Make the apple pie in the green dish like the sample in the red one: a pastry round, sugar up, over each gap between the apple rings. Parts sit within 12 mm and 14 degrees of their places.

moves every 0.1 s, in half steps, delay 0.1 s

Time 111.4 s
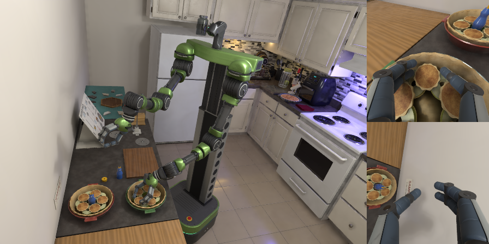C528 R430658480440548436462413469026t500478645i512521647m488521646e485645587 L472750487453556432424514564051t500535646i512469647m488464647e574699572

Li500494500m500498500
hold
Lt500502500
hold
Lm500501500
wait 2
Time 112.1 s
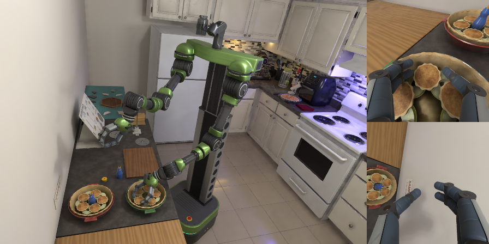C528 R430658480440548436462413469026t500478645i512521647m488521646e485645587 L472750487453556432424514564059t500538646i512463647m488462647e574699572

L499480506t500495500i500505500m500505500
L492462514
L477444538498504499500t500495500i500505500m500505500
L464438565497510498500t500499500i500501500m500501500
L452436585496514495500t500497499i500502499m500503499
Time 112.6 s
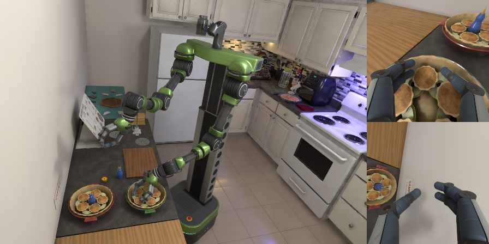C528 R430658480440548436462413469026t500478645i512521647m488521646e485645587 L471745489453556432425514564051t500534646i512467647m488466647e574699573

L444436597496514495500t500497500i500503500m500503500
L440440604498514496500i500502500
L438448608497516498500t500498500i500502500m500502500
L436458611497516498500t500499500
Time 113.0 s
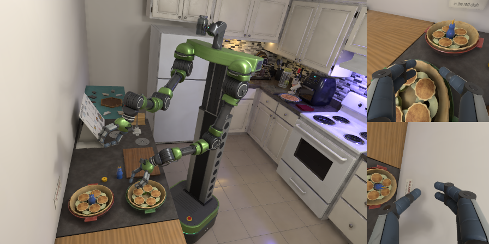C528 R430658480440548436462413469026t500478645i512521647m488521646e485645587 L461734506448556435431518570045t500531645i512470646m488469647e573700579

L435470613497516498500
L434486614497516498500
L434502614497516498500
L437526609497516498500t500501500
